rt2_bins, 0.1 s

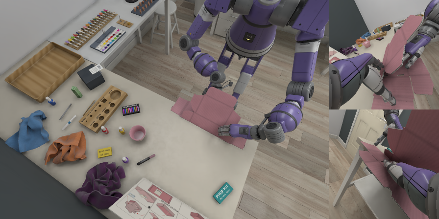R 394 22 743, 23 10 -97, 88 40 25, 30, tips 55 104 74, 27 143 97, 4 154 101, -17 145 98. L 491 131 822, -18 -19 -97, -38 92 -11, 93, tips 15 7 124, 21 -101 126, 4 -101 125, -12 -101 122. Base. Camera 958 24 1700, -41 -26 -88, -51 86 -2

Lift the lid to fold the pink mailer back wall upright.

0 128 128 128 128 128 128 217 128 128 128 128 128 128 128 128 128 128 128 128 132 128 130 123 136 136 12 128 128 128 129 128 128 128 128 128 128 128 128 128 128 128
